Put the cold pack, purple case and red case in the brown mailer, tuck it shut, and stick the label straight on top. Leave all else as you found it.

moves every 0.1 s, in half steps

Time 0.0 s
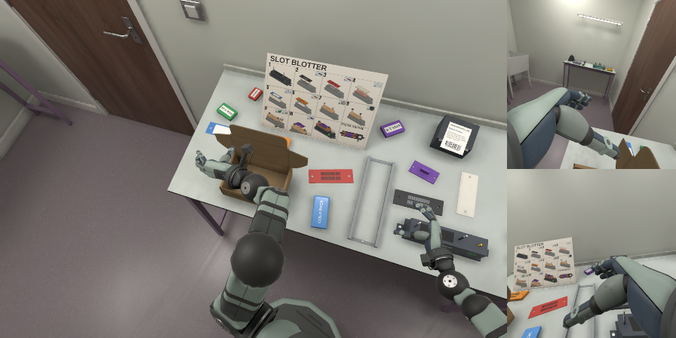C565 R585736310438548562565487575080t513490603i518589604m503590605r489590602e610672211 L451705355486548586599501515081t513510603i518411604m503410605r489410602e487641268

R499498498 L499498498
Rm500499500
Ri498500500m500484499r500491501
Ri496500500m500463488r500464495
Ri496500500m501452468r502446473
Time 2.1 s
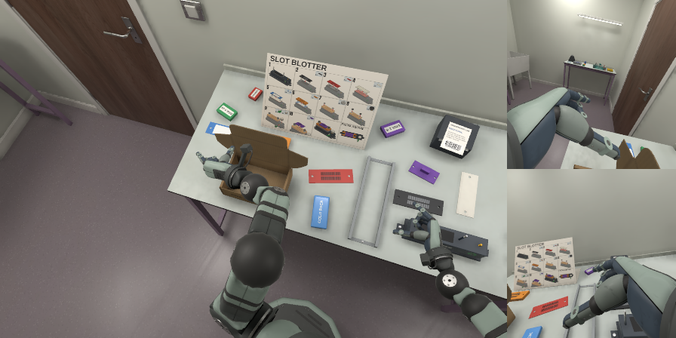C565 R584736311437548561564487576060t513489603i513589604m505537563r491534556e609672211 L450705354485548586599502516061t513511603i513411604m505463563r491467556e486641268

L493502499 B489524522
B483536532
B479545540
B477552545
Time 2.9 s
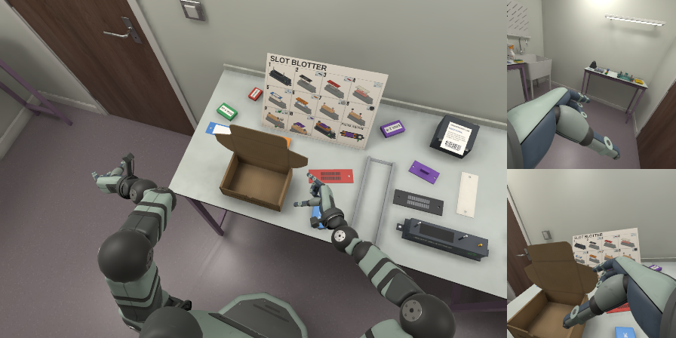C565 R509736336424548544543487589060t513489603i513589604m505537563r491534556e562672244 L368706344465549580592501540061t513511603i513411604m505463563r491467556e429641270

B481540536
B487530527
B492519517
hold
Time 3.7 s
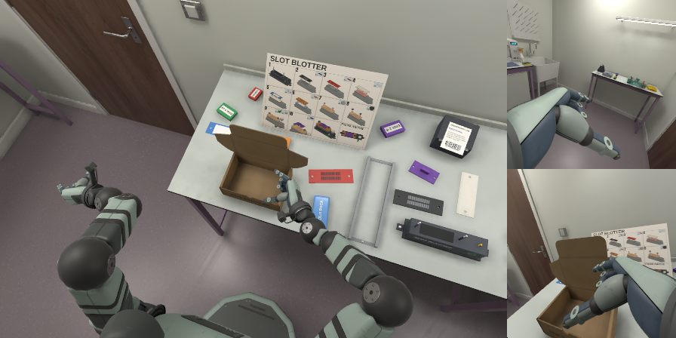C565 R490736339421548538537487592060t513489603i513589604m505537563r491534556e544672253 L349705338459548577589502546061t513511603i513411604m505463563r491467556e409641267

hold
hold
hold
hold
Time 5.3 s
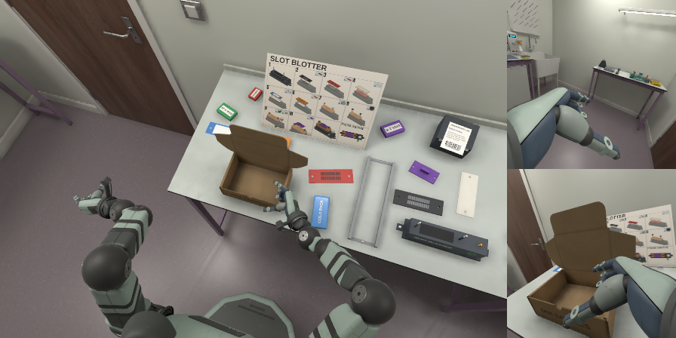C565 R488760339421548538537487592060t513489603i513589604m505537563r491534556e544694254 L347729337459549577589501546061t513511603i513411604m505463563r491467556e409662269

R499520498e498528496 L500520500e501532493
hold
hold
hold
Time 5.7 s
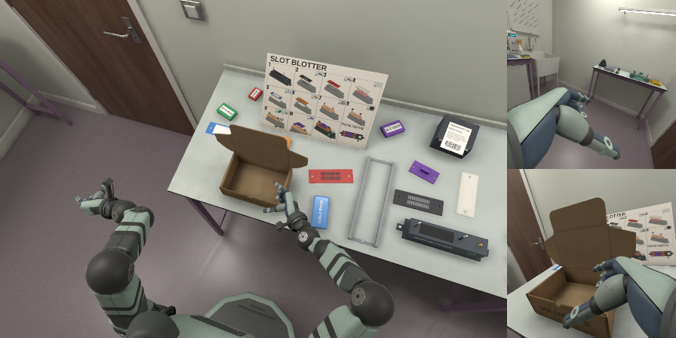C565 R488761338421548538537487592060t513489603i513589604m505537563r491534556e544697253 L347730337459548577589501546061t513511603i513411604m505463563r491467556e409666267

hold
hold
R512504494495512498500t500503501i500498501
R526508489490526498500t500505501i500496501
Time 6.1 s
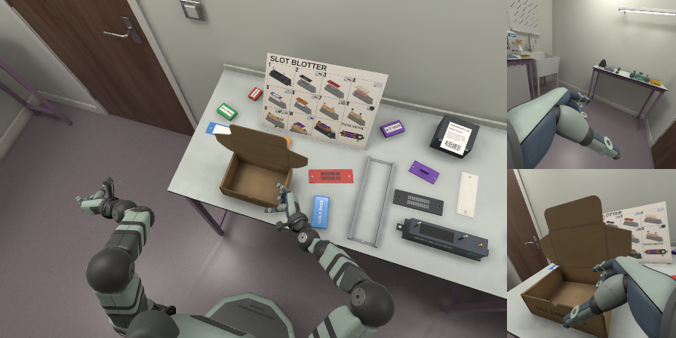C565 R491762338424550542543490590059t513490604i513588604m505537563r491534556e543696252 L347730338459549577589502546061t513511603i513411604m505463563r491467556e409666267

R530508485489532497500t500504501
R530510485487532496500
R531512486487532497500t500506502i500495501m500500499r500500499
R531512486487534497500t500501500i500502499r501500500 L499500498
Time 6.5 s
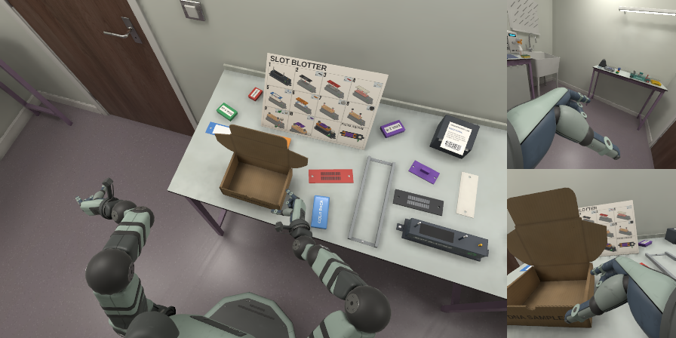C565 R497764336435555553561495579051t513494605i513580606m505537563r491534555e540690250 L347730337459548577589501546061t513511603i513411604m505463563r491467556e409666267

R534510487487534496500t500503501i500502500r501500500
R533510485487534496500t500506501i499500500m500500499r500500499
R531510486487532496500t500511501i500493501m500500497r500500497
R531510486487532496500t500512501i500491501
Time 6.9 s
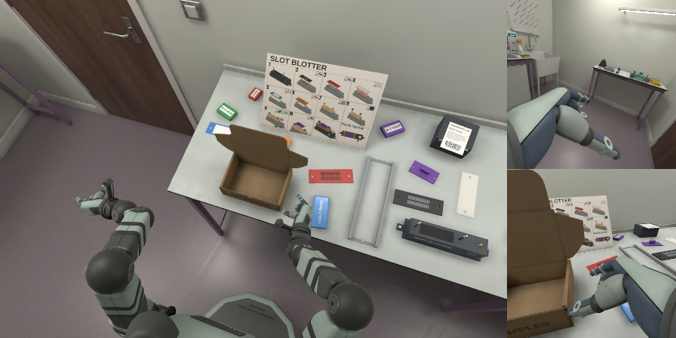C565 R506767333453563562580501559040t513503606i513576607m505537560r492534554e530683251 L347730337459549577589501546061t513511603i513411604m505463563r491467556e409666267

R532510488487534497500i500493501m500500497
R534510487489534497500t500490498i500510498m500500503r500500503
R535510489488534495500
R532510488487534497500
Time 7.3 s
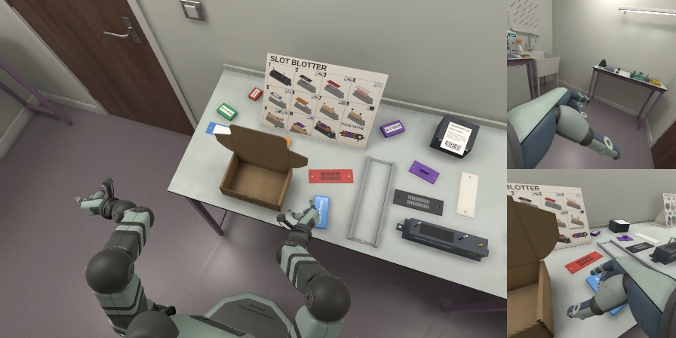C565 R513769331469569566592503540045t513501605i513580606m505537561r492534555e519681255 L347730337459549577589501546061t513511603i513411604m505463563r491467556e409666267

R532510488487534497500
R534510487487534496500
R534510487487534496500
R533510490487534497500
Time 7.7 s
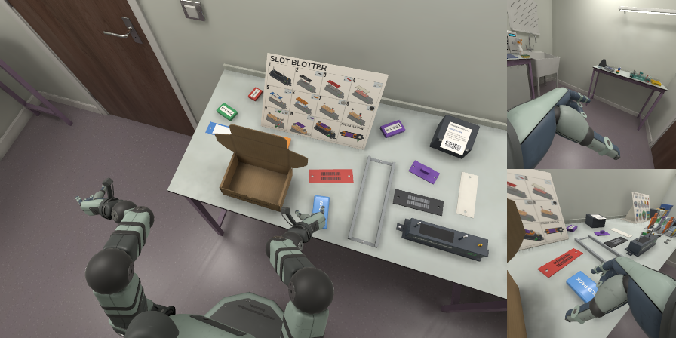C565 R522772329490576564599503512052t513496604i513584606m505537563r492534556e511681258 L347730337459549577589501546061t513511603i513411604m505463563r491467556e409666267

R533510490487534497500
R532510488489532497500
R532510488489532497500
R529508490489528497500
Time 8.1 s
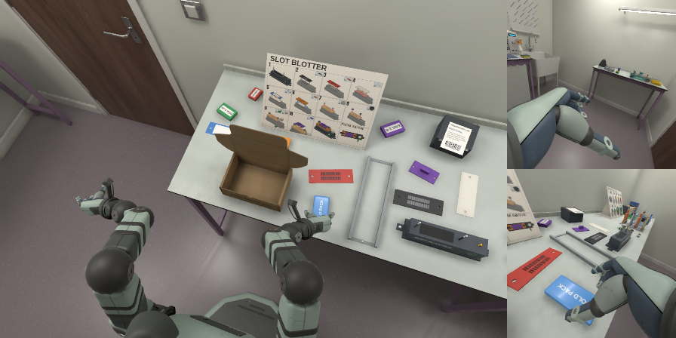C565 R529774327507582557599501487052t513496604i513584606m505537563r492534556e506684263 L347730338459549577589501546061t513511603i513411604m505463563r491467556e409666267

R517506494492516497500
R505502497497506499500
R501498497
hold
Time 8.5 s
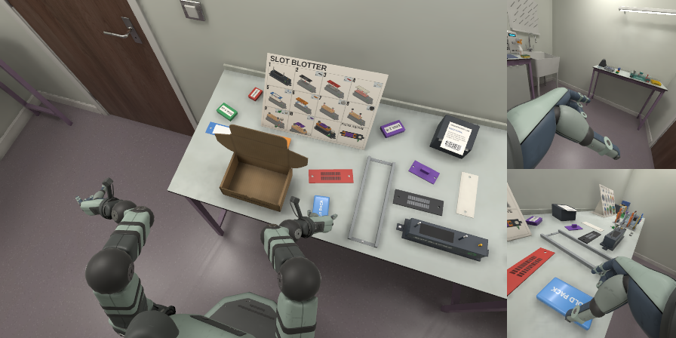C565 R531775326510583555598500482052t513496604i513584606m505537563r492534556e505686264 L347730337459549577589501546061t513511603i513411604m505463563r491467556e409666267

hold
hold
R500524509
R501546520
R502552521
